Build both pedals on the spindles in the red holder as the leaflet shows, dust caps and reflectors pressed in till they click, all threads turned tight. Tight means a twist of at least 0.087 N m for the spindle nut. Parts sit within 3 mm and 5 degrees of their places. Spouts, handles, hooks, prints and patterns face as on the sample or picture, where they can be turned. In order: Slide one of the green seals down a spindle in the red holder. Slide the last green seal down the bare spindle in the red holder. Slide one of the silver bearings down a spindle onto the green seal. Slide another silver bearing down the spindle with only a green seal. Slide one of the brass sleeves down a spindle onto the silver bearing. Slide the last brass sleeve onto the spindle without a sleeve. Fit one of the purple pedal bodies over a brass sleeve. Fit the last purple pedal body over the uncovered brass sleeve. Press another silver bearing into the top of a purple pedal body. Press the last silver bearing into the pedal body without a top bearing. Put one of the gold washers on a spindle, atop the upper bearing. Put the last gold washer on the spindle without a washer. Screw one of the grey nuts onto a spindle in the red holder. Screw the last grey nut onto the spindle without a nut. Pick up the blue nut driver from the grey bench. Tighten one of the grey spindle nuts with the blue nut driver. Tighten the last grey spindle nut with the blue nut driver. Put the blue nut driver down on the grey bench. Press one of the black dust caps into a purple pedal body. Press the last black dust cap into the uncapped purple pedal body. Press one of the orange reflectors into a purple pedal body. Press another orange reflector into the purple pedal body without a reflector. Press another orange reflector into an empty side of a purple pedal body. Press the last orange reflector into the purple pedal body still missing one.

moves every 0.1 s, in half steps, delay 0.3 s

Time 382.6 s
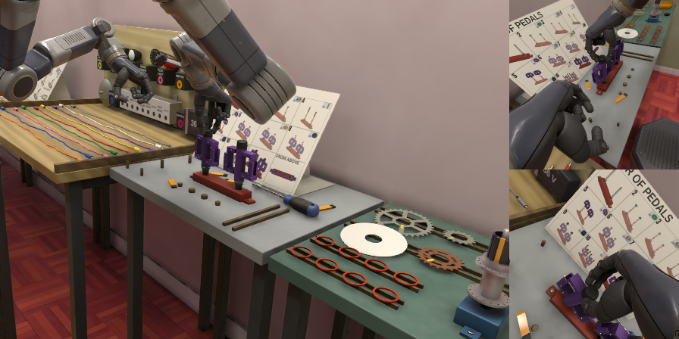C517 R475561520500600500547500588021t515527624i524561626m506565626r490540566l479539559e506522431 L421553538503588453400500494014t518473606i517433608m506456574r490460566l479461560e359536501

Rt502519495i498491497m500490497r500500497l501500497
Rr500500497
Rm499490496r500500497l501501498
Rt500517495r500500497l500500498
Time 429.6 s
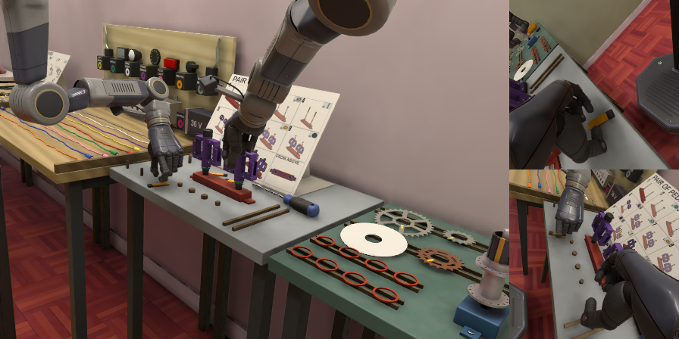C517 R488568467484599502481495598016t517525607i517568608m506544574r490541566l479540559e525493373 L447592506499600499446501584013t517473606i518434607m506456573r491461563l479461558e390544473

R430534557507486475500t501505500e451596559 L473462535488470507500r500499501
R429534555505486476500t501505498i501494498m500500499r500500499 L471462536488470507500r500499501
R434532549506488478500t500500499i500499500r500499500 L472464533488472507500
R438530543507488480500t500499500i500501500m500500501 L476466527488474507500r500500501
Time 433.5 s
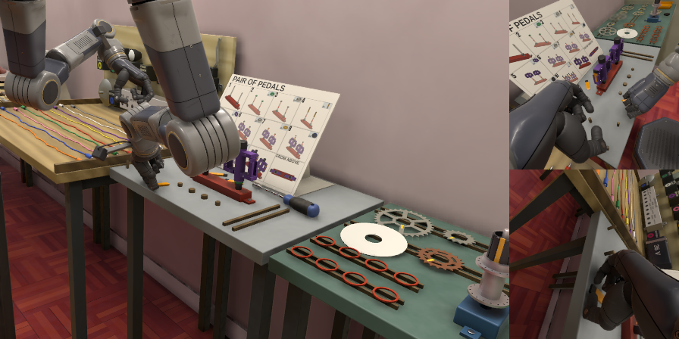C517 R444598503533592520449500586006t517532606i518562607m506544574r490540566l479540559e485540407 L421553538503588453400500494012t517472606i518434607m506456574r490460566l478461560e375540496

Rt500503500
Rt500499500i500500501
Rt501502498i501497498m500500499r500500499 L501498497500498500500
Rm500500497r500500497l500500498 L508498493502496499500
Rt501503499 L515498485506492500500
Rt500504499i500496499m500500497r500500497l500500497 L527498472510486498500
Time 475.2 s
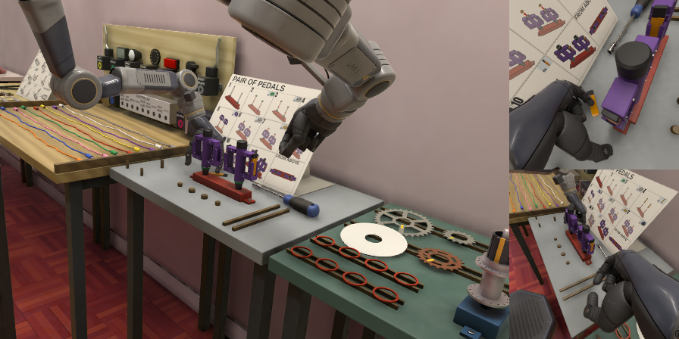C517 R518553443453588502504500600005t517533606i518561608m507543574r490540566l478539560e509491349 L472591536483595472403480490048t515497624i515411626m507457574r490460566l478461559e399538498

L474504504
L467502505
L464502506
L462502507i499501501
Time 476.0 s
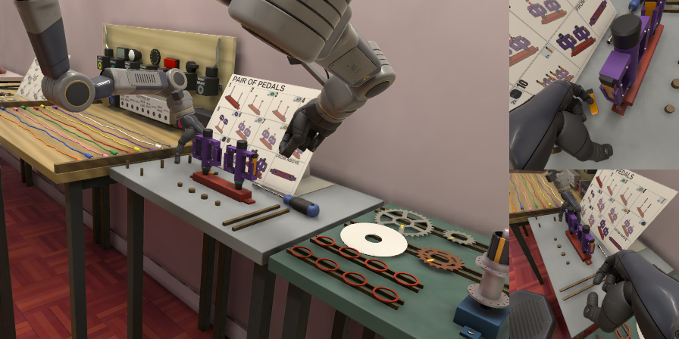C517 R518553443453588502504500600005t517533606i518561608m507543574r490540566l478539560e509491349 L463591539484595473402480490050t515497624i515408625m507457574r490460566l478461559e395540495

L464504506
L462504507
L462504507
L464502506
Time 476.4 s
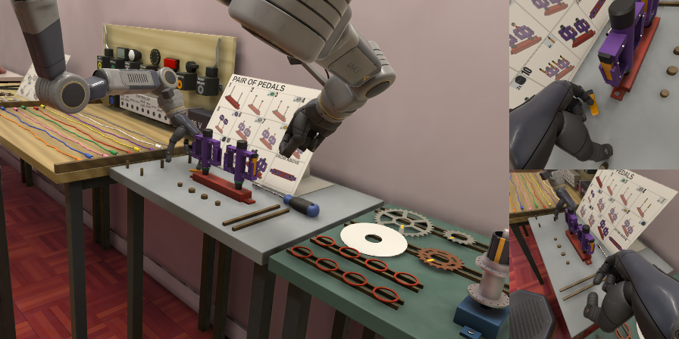C517 R518553443453588502504500600005t517533606i518561608m507543574r490540566l478539560e509491349 L456591540484595473402480490049t515497624i515410625m507457574r490460566l478461559e392541494

L464502506
L464504506i500502501
L464504506
L464504506
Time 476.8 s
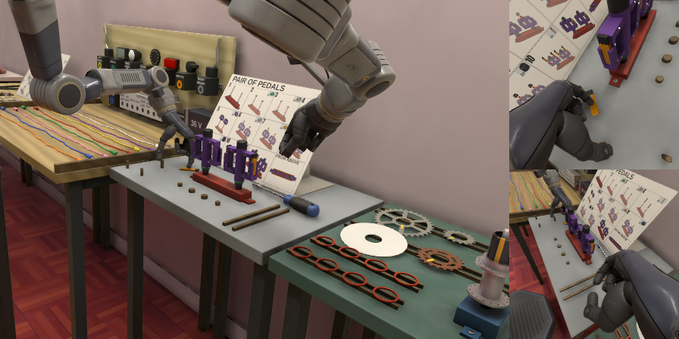C517 R518553443453588502504500600005t517533606i518561608m507543574r490540566l478539560e509491349 L449591542484595473402480490049t515497624i515410625m507457574r490460566l478461559e390541492

L464504506
L464504506
L470504506
L477504503i499501499
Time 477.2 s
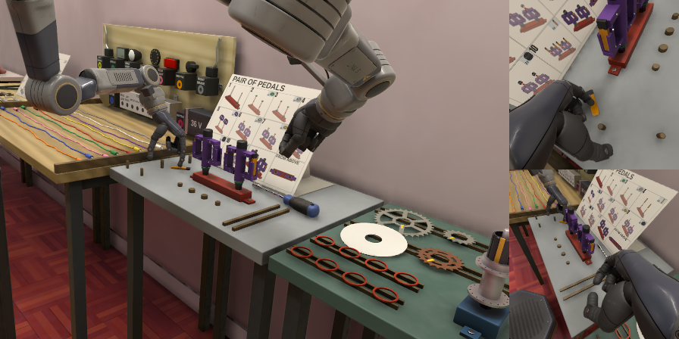C517 R518553443453588502504500600005t517533606i518561608m507543574r490540566l478539560e509491349 L443591544484595473402481490048t516497624i515410626m507457574r490460566l478461559e389542491

L486504502
hold
hold
Li500499500
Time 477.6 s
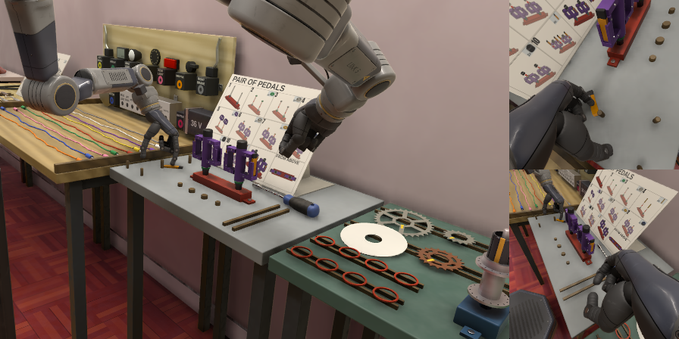C517 R518553443453588502504500600005t517533606i518561608m507543574r490540566l478539560e509491349 L438591545484595473402480490048t516497624i515411625m507457574r490460566l478461559e388542491

L495500498
L495492498i500498500
L497480499
L500466500
L497460499
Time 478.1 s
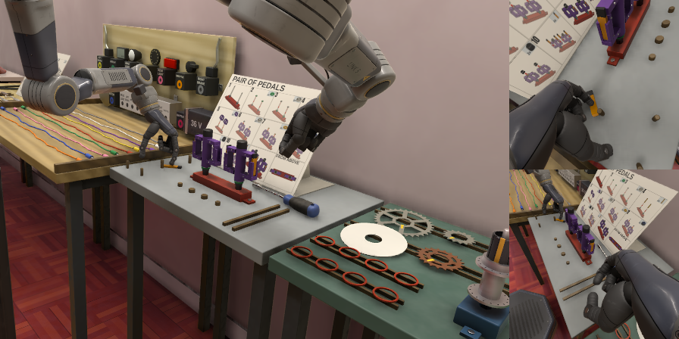C517 R518553443453588502504500600005t517533606i518561608m507543574r490540566l478539560e509491349 L438590545483595472403480490048t516497624i514410625m507457574r490460566l478461559e388542491

L497474499
L497490499
hold
hold
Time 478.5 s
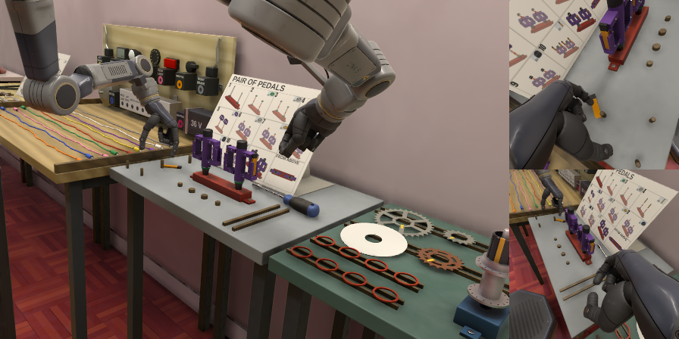C517 R518553443453588502504500600005t517533606i518561608m507543574r490540566l478539560e509491349 L438584545483595472403479490049t516497624i514410625m507457574r490460566l478461559e388542491

R490500508t500498500i499502500 L493490499497500499500
R482500520499500498500t500496500i499504500 L483476496496500495500
R469498541500500494500t500496500 L473456492492502490500
R456498557499500492500t500497500e530492527 L462438485488502486500
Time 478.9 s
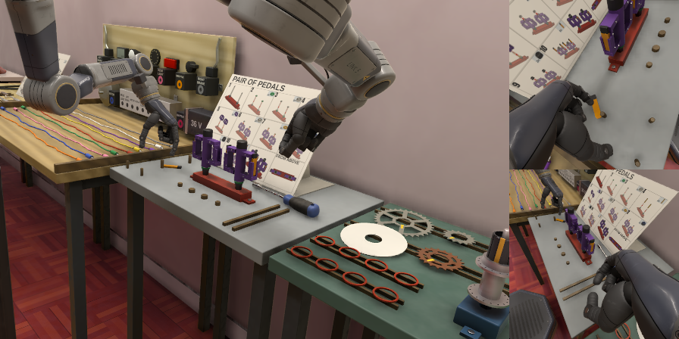C517 R518553444453588502504500600005t517532606i518562608m507543574r490540566l478539560e509491350 L438583544483594472403479490049t516497624i515410625m507457574r490460566l478461559e388542492

R445498572501500491500i500501500e543486541 L453424485484500483500
R442498580501500491500 L450420484482500483500
R447498576501500491500 L458430487485502485500
R452498567501500491500 L468442489488502487500e471496518
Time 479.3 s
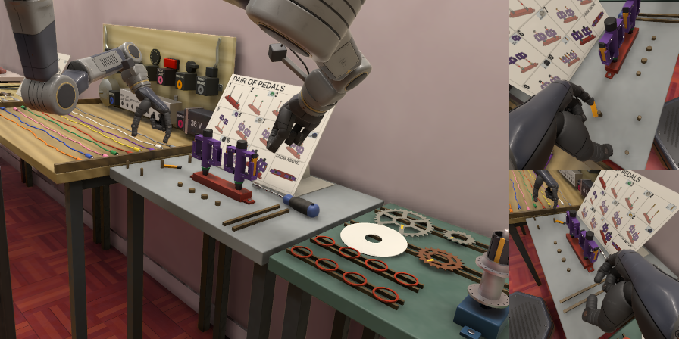C517 R510553456458591501504500600011t517528606i517565608m507544574r490540566l478539560e515490355 L430570541492593464401489492049t516497624i515410625m507457574r490460566l478461559e387542492

R453498565501500491500 L472452490489500489500e444494521
R445498572501500491500 L474464489491500493500e444494516
R440498581501500491500 L482476492493500494500e461494511
R438498586501500491500 L492488497e481496508
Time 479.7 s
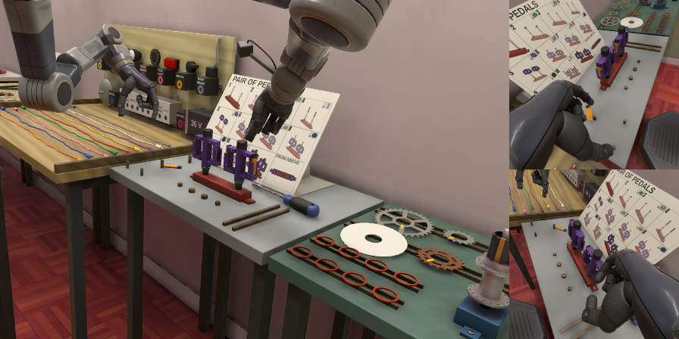C517 R499553472464593501503500600011t517528606i517566608m507544574r490540566l478539560e526487370 L423556539501590456400498493049t516497624i515410625m507457574r490460566l478461559e380541495

R440498587501500491500 L497496499
R440498585500500489500
R439498583500502489500
R437498584503502490500
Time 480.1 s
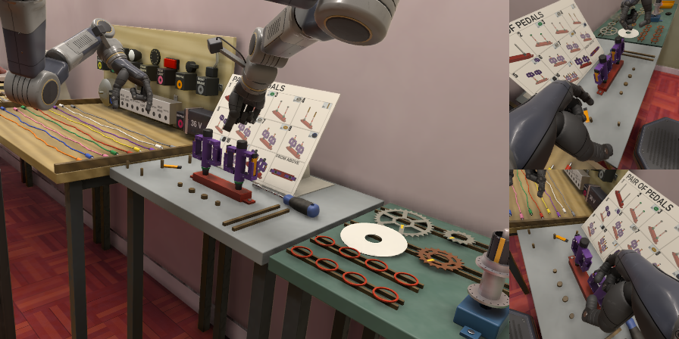C517 R486553490470595500502500600011t517528606i517566608m507544574r490540566l478539560e533487394 L421553538503589454400500493049t516497624i515410625m507457574r490460566l478461559e375540496

R437498584503500490500e476518616
R439498583500500489500e470506616
R440500585500500489500e461504611
R441504583503500490500e452502604
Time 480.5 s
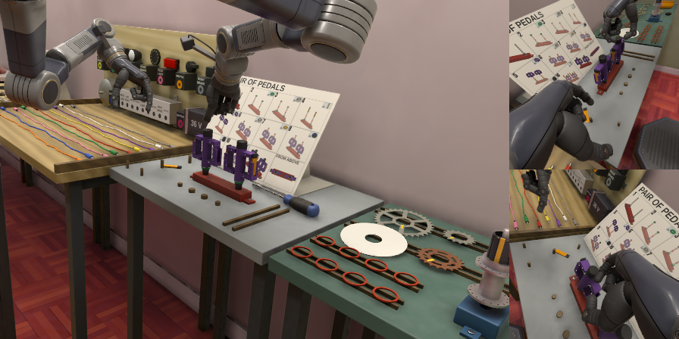C517 R473553509477597500502500600011t517528606i517566608m507544574r490540566l478539560e530494419 L421553538503588454400500493049t516497624i515410625m507457574r490460566l478461559e375540496

R445512577503498490500e447502593
R451530565500498489500e444508579
R459550553500500489500e443518562
R467572541503500490500e445528546
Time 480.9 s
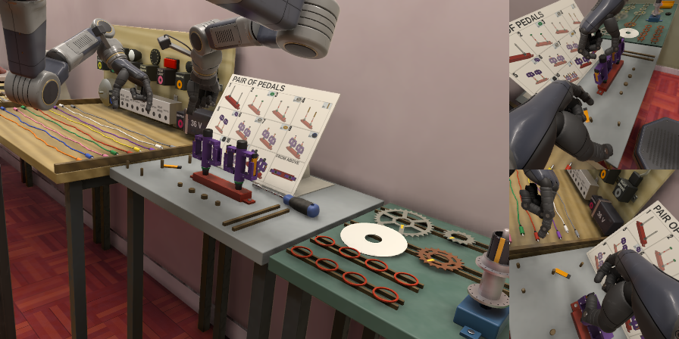C517 R461554528485599500502500600011t517528606i517566608m507544574r490540566l478539560e520494442 L421553538503588453400500493049t516497624i515410625m507457574r490460566l478461559e375540496

R474588532503500490500e445536535
R479594528503500490500e441538531
R480592525501500491500e436536528
R483586522501498491500e437532526
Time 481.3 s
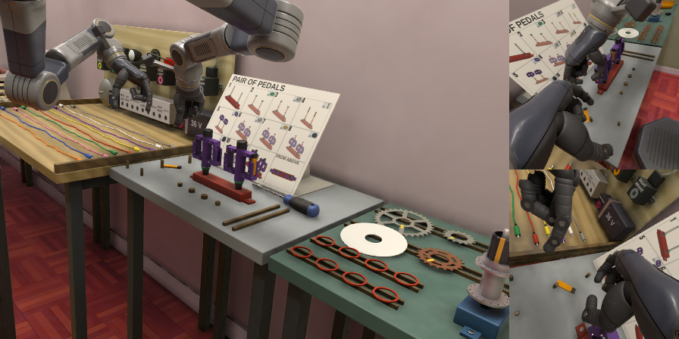C517 R453569539492600500502501600011t517528606i517566608m507544574r490540566l478539560e507499454 L421553538503588453400500493049t516497624i515410625m507457574r490460566l478461559e375540496

R486570519501498493500e444526521
R492548512502500495500e458518513
R496528506
R500512500
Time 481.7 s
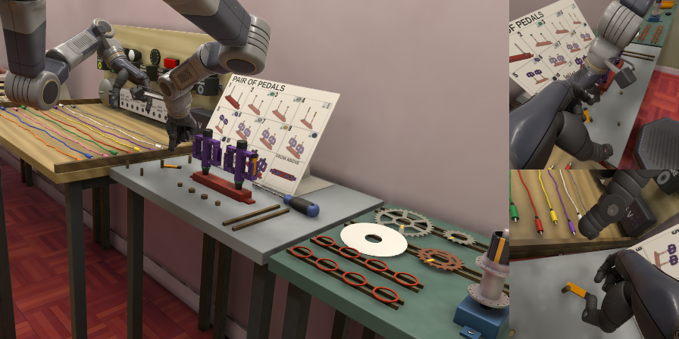C517 R449588544499600499501501600011t517528606i517566608m507544574r490540566l478539560e494506460 L421553538503588453400500493049t516497624i515410625m507457574r490460566l478461559e375540496

hold
hold
hold
hold
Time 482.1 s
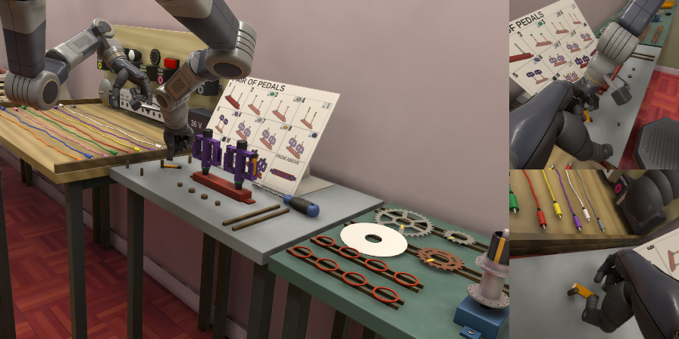C517 R449592545500600500501500600011t517528606i517566608m507544574r490540566l478539560e490507460 L421553538503588453400500493049t516497624i515410625m507457574r490460566l478461559e375540496

hold
L502498495
R503496497
hold
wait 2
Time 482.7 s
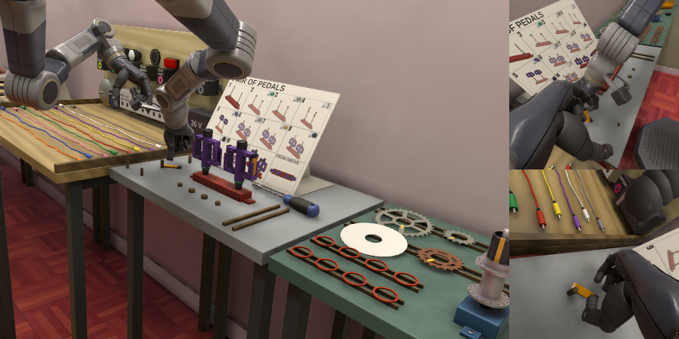C517 R449592545500600500501500600011t517528606i517566608m507544574r490540566l478539560e491507460 L421553538503588453400500493049t516497624i515410625m507457574r490460566l478461559e375540496

R505506496
R511514495
R512522497499498498500
R510526498
R503524497
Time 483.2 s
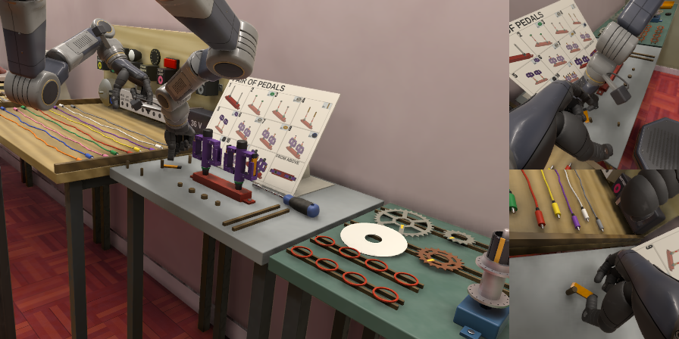C517 R450593545500600500501500600011t517528606i517566608m507544574r490540566l478539560e491508460 L421553538503588453400500493049t516497624i515410625m507457574r490460566l478461559e375540496

R502520495t500504500i500495500
R500512496t500505500
R501506497i501495500
Ri500495500
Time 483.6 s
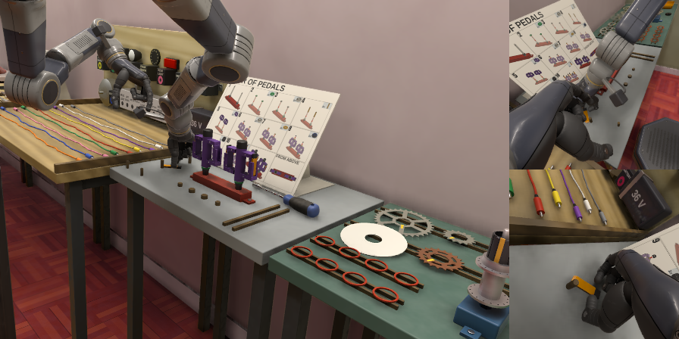C517 R451598545500600499500501600011t517528606i517566608m507544574r490540566l478539560e488510459 L421553538503588453400500493049t516497624i515410625m507457574r490460566l478461559e375540496

Ri500495500
R500504494500500500500t500501500
Rt500499499i500499499
Rt501503498i501497498m500500498r500500498l501500498
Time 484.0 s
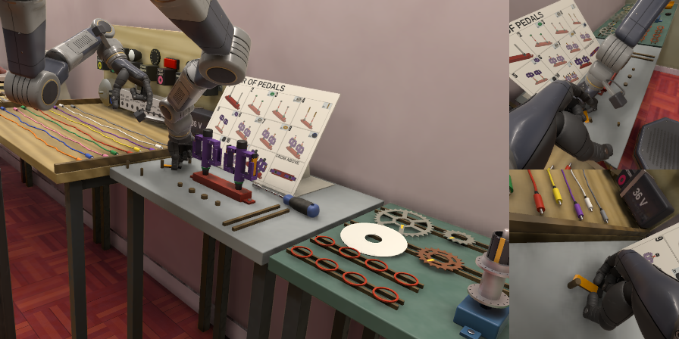C517 R452599546500600500500500600004t517533606i518560607m507544574r490540566l478539560e488510460 L421553538503588453400500493049t516497624i515410625m507457574r490460566l478461559e375540496

Rt501507496i501493496m500500497r500500497
Rt501508497m500500497l501500497
R500500494t501508497i502492497m500500497r500500497l501500497
R500496494t501508496m500500497r500500497
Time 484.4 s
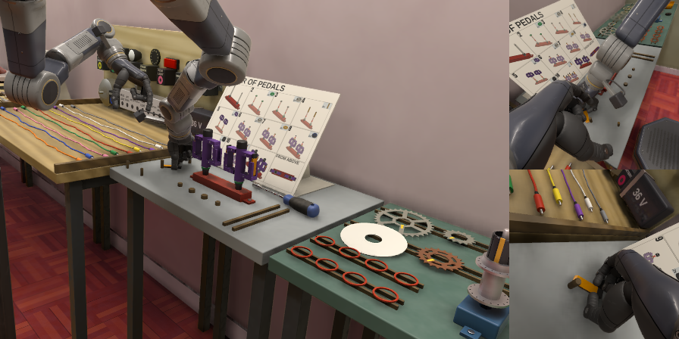C517 R452599546500600500500500600003t517533606i519559607m507544573r490540565l479539559e488511459 L421553538503588453400500493049t516497624i515410625m507457574r490460566l478461559e375540496

R500488494500502500500i502491496m500500497r500500497l501500497
R496478491500506500500t500509496i501491496m500500497r500500497
R496466484500514500500e519488499
R496456476500520500500m500500497r500501497l500500498
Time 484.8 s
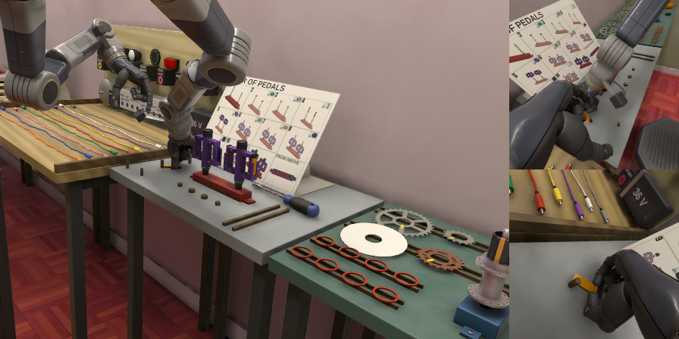C517 R452599545500600500500500600002t518534606i520558607m507544569r490540562l479539556e489510459 L421553538503588453400500493049t516497624i515410625m507457574r490460566l478461559e375540496

R493448468500528500500
R492444464500534500500i501490495m500500497l500501499
R491442463500536500500
R490446461500536500500m500501498r499501499l500501499e505492502
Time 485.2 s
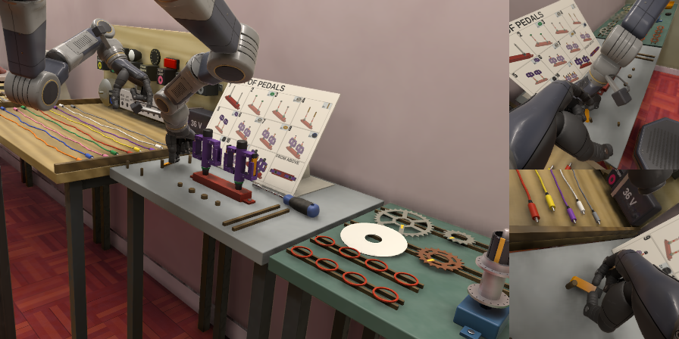C517 R451591542500600500513500599002t518534607i519558608m507544566r491540558l479539553e493509458 L421553538503588453400500493049t516497624i515410625m507457574r490460566l478461559e375540496

R488456455500536500500e500494504
R488468449497536499500
R486488445497536499500r500501499l500501499
R485506443500536500500
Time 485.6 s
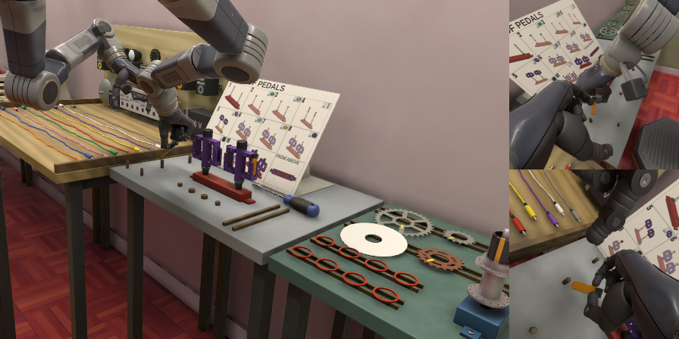C517 R449579534500600501539499592003t517534607i519558608m507544563r490541557l479540552e495508457 L421553538503588453400500493049t516497624i515410625m507457574r490460566l478461559e375540496

R486524445500536500500
R488538449500536500500
R490548454499536498500e464528495
R490552459499536498500e462526496
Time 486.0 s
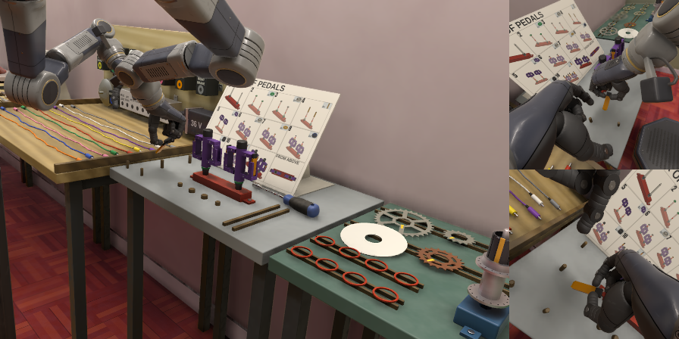C517 R446578522500600501563500578003t517534607i519558608m507545563r490542556l478541551e491513455 L421553538503588453400500493049t516497624i515410625m507457574r490460566l478461559e375540496

R492552464500530500500e464524495
R494548470500524500500
R496540480498516501500
R497534488500510500500
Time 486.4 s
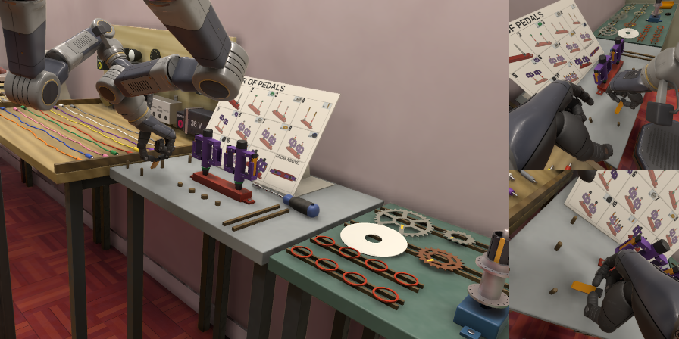C517 R443588513500600500581499558003t517534607i519558608m507545563r490542556l478541551e483519454 L421553538503588453400500493049t516497624i515410625m507457574r490460566l478461559e375540496

R500526494
R499518498500500500500
R499510498
hold
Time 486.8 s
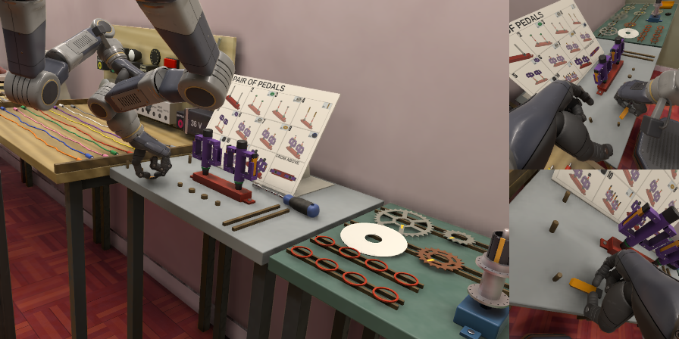C517 R442597510501600500587499549003t517534607i519558608m507545563r490542556l478541551e479522453 L421553538503588453400500493049t516497624i515410625m507457574r490460566l478461559e375540496

hold
Rt501507497i501493496r500501500
R501504497t500502499i500497499
R500502496t500499500i500501500r500499500
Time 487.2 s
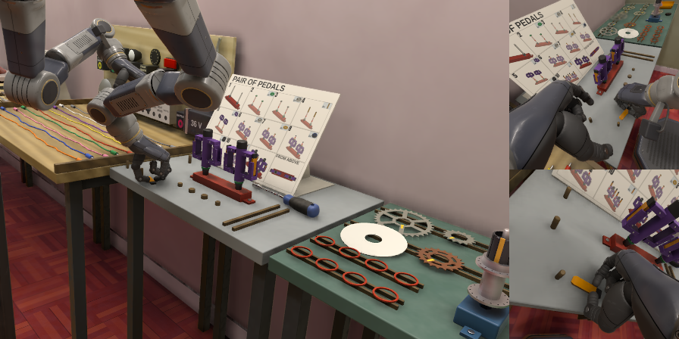C517 R442598510501600500587499549003t517534606i519558608m507545563r490542556l478541551e479523453 L421553538503588453400500493049t516497624i515410625m507457574r490460566l478461559e375540496

Rt500497500i500502500r500499500
Rt500496502i500504500
Rt500495501i500505500
R499490498t500497500i499507500m500499505r500500503l500499501
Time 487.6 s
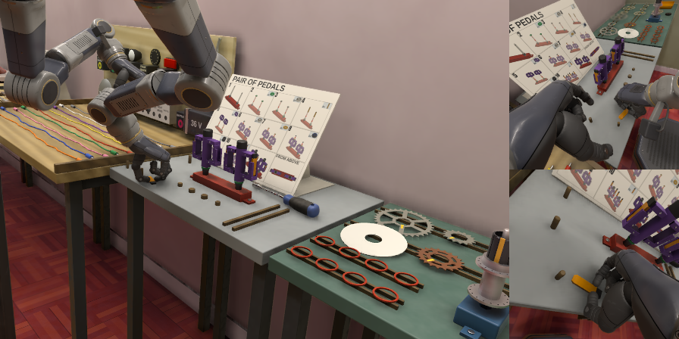C517 R442598510500600500587500549004t517533606i518558608m507545563r490542556l478541551e479523452 L421553538503588453400500493049t516497624i515410625m507457574r490460566l478461559e375540496

R499482498501500502500t500497499i499505500m500498507r500499504l500498505
R501476497505500502500m500499509r500499508
R502474495510498504500
R503478492515498511500m500501504l500501503e536502481
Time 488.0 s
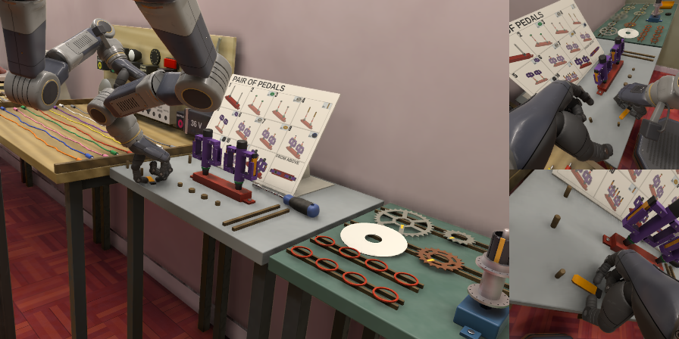C517 R442597510500600500587500549011t517528607i518565608m507544565r490541558l478541551e479522452 L421553538503588453400500493049t516497624i515410625m507457574r490460566l478461559e375540496

R505484491521498515500r500500502l500501503e542506472
R505492491528498516500i500499500r500500502e542512459
R503500492531496518500m500500501e539516454
R503502490528496516500l501499501
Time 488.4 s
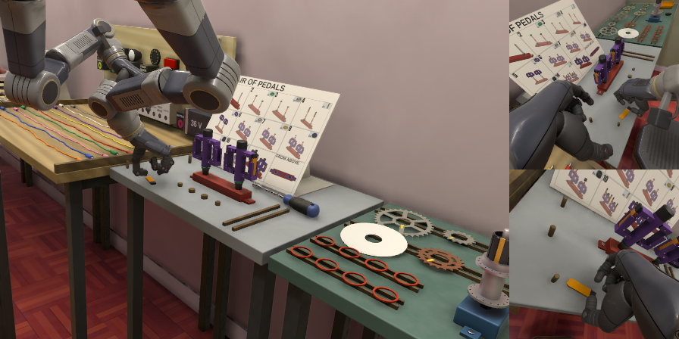C517 R443593509494599509586501550013t517527606i517567608m507544573r490540565l478540557e487523448 L421553538503588453400500493049t516497624i515410625m507457574r490460566l478461559e375540496

R503502490523498514500l501499501
R501502493515498511500
R500502496509498507500
R501500497506500504500
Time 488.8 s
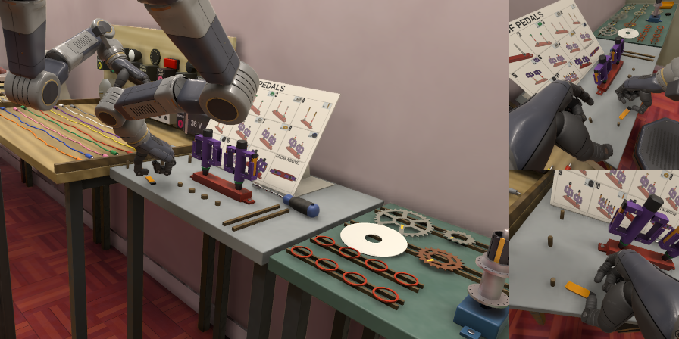C517 R443592509482594529585500552012t517527606i517566608m507544574r490540566l479540559e494526438 L421553538503588453400500493049t516497624i515410625m507457574r490460566l478461559e375540496

hold
hold
hold
hold
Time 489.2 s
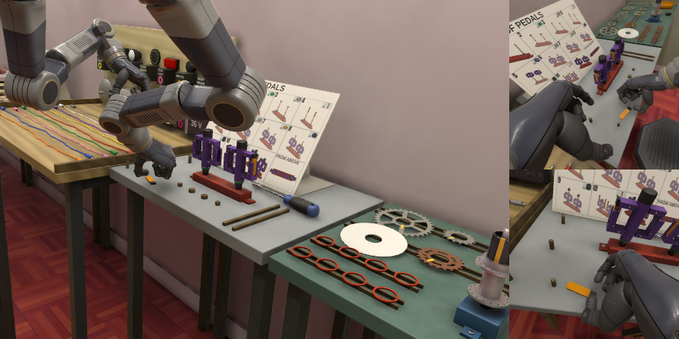C517 R443592508477591535585501553012t517527606i517566608m507544574r490540566l479539559e495527436 L421553538503588453400500493049t516497624i515410625m507457574r490460566l478461559e375540496

hold
R501500497
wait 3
R501506497500502500500
R501514497500506500500
R500522496500506500500
R500526496500504500500e488506503
R499524498e489502505
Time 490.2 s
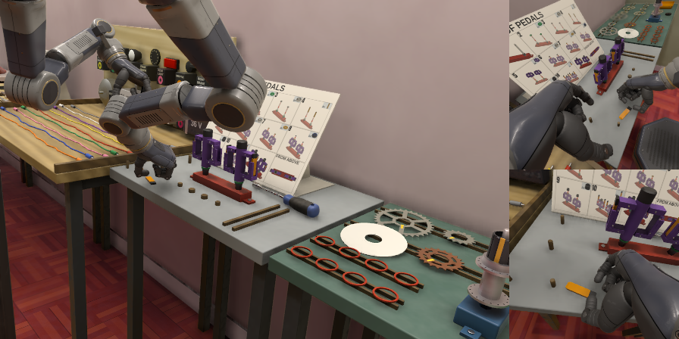C517 R443594508477591536585501552012t517527606i517566608m507544574r490540566l479539559e494528436 L421553538503588453400500493049t516497624i515410625m507457574r490460566l478461559e375540496

R499518498t500504500i500496500e492502501
R501512497t500505500i500495500e496502500
R500514496500500500500
Ri500496501
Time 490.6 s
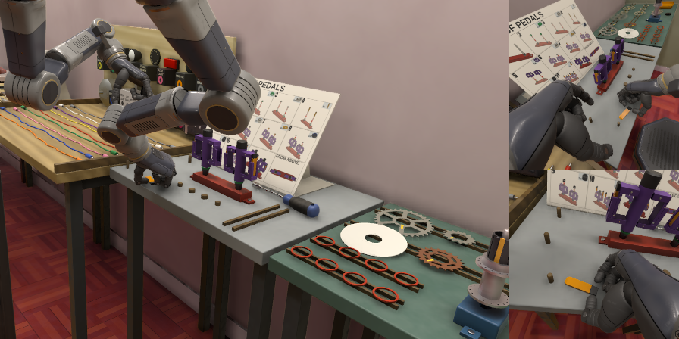C517 R443599508479591536587501550012t517527606i518565607m507544574r490540566l479539559e492529436 L421553538503588453400500493049t516497624i515410625m507457574r490460566l478461559e375540496

Ri500496501
Rt499502501
Rt499503501i500496501
Rt499504501i500496501
